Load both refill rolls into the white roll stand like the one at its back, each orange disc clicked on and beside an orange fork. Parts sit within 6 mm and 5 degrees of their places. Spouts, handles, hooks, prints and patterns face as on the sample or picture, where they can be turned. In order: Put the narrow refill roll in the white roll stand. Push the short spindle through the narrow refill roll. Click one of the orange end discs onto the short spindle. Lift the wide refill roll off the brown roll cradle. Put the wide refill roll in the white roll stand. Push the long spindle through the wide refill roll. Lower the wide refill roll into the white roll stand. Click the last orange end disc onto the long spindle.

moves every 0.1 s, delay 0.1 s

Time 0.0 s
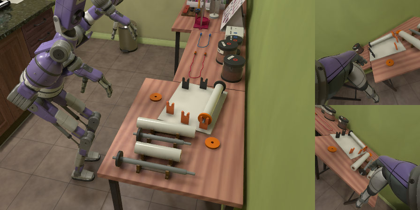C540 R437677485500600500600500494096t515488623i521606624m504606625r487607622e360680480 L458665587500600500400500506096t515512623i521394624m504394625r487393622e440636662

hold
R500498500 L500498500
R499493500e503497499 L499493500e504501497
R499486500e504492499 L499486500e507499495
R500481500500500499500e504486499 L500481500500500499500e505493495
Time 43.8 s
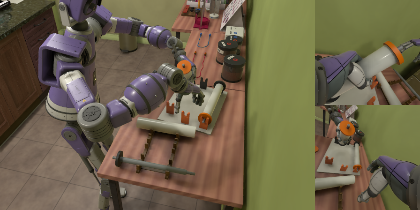C540 R531681462500600501579500561083t515498624i521595625m504595625r487596622e454646402 L535697533473562426406499533013t515469622i520436623m505444622r488438619e469665626

R497508485499503500500 L496504509518501493500
R498507488499502500500 L495506509518501493500
R499504492500501500500 L495506508518501493500
R499502496 L495506508518501493500
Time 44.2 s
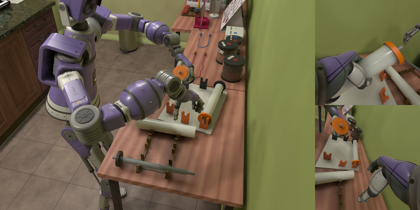C540 R530684457500600500581500558083t515498624i521595625m504595625r487596622e450647400 L533701537481583448406500534013t515469622i520436623m505444622r488438619e469660628

R500501498 L495507508518501493500
L495509508519501493500
L495511508518501493500
L494512507518501493500e505498497
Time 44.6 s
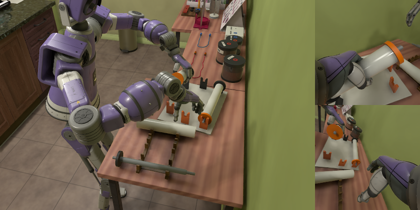C540 R530684456500600500581500558083t515498624i521595625m504595625r487596622e450647400 L531705541488594468406500535014t515469622i520436623m505444622r488438619e470659627

L494514507518501493500e506500496
Re500496499 L495515506516501494500e506503495
R499500500 L496516506514501495500e504505494
L497515504510501496500e503506495
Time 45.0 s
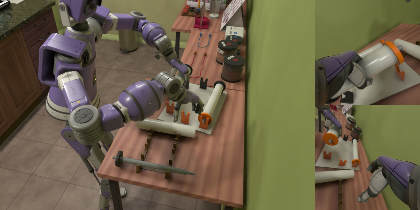C540 R530684456500600500581500558083t515498624i521595625m504595625r487596622e450646400 L529713545498600493407500536014t516469622i520436623m505444622r488438619e473660625

L498514502506500498500e501505496
L498510501503500499500e501504498
hold
hold
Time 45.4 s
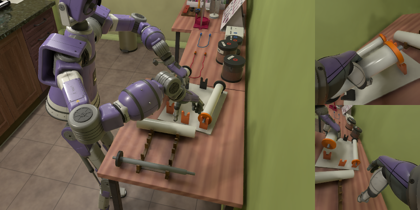C540 R530684456500600500581500558083t515498624i521595625m504595625r487596622e450646400 L529717546499600497407500537014t516469622i520436623m505444622r488438619e473662624

L500497500500500500500
L500498500
Lm500501500
L500502500
L500508500500501500500
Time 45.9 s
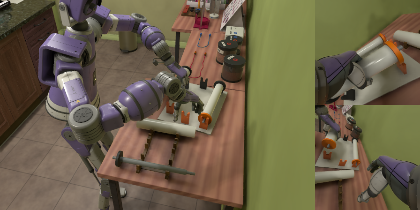C540 R530684456500600500581500558083t515498624i521595625m504595625r487596622e450645400 L529717546499600497407500537014t516469622i520436623m505444622r488438619e473662624

L499514499500502500500
L499516499
L499517500
L500517500
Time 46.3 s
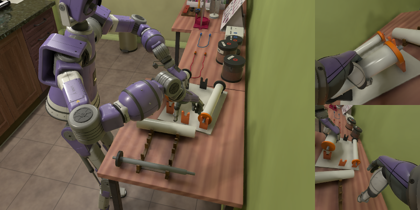C540 R530684456500600500581500558083t515498624i521595625m504595625r487596622e450646400 L529723546499600497408500538014t516469622i520436623m505444622r488438619e472665623

L500517500
L500517500
L499516500
L500514500
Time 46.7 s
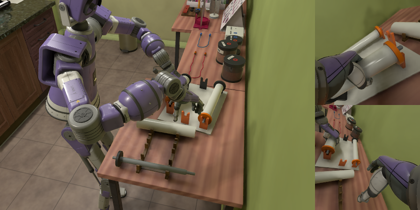C540 R530684456500600500581500558083t515498624i521595625m504595625r487596622e450646400 L529731546499600497408500538014t516469622i520436623m505444622r488438619e471669622

L500510500
hold
hold
R500500500
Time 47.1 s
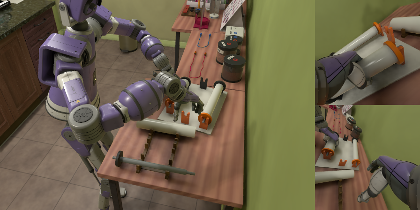C540 R530684456500600500581500558083t515498624i521595625m504595625r487596622e450645400 L529734546499600497408500538014t516469622i520436623m505444622r488438619e471670622

hold
hold
hold
L500500500t501489497i500508498m500500499r500501500
Lt499500500i500501500m500501500r500500501
